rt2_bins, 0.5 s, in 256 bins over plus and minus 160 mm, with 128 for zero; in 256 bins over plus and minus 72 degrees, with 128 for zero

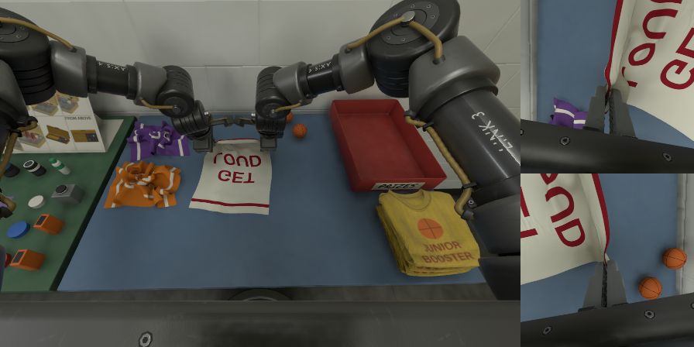R 635 -21 905, 47 2 -88, 88 2 47, 3. L 630 165 905, 47 -2 -88, -88 -3 -47, 7. Base. Head 0 54. Camera 123 0 1429, 58 0 -81, 0 -100 0

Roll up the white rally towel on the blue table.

0 162 129 99 128 119 128 244 163 129 99 128 119 128 237 128 128 128 128 128
